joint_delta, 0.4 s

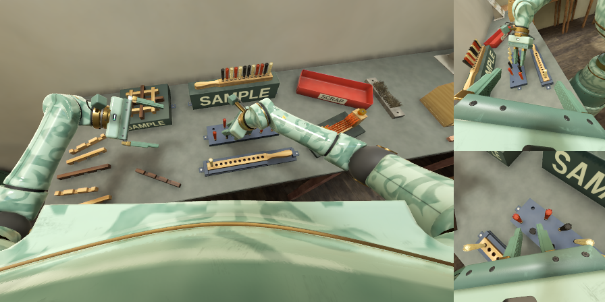R joints 40 22 -66 84 -149 58 -25, 471 -8 101, 30 50 -81, 88 -48 3, 30. L joints 9 40 -9 100 130 -94 109, 391 208 241, 8 -89 -44, -92 11 -38, 110. Torso joints 512. Camera 85 -1 678, 45 -1 -90, -1 -100 0

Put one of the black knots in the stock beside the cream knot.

R470472511435471448528500 L501500500499500500500500
